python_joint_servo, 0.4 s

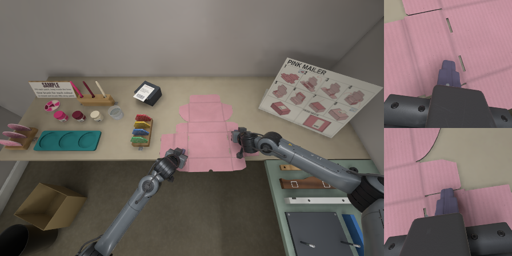R joints 55 49 -85 95 -28 -44 107, 590 -249 21, 63 -1 -78, -1 -100 1, 0. L joints -1 14 -32 109 -7 -61 20, 476 47 21, 58 -26 -77, -42 -91 0, 0. Torso joints 618. Base. Head 0 62. Camera 226 -1 753, 47 0 -88, 0 -100 0
right.servo_j([0.958, 0.851, -1.487, 1.663, -0.492, -0.776, 1.870])
right.gripper.move(0.000)
left.servo_j([-0.018, 0.252, -0.560, 1.907, -0.129, -1.071, 0.355])
left.gripper.move(0.000)
torso.move(0.618)
base.move(0.000, 0.000, 0.000)
head.move(0.001, 1.080)

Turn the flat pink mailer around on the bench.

right.servo_j([0.966, 0.880, -1.457, 1.700, -0.538, -0.748, 1.886])
left.servo_j([-0.020, 0.258, -0.565, 1.949, -0.137, -1.104, 0.350])
torso.move(0.617)
base.move(0.000, 0.000, 0.001)
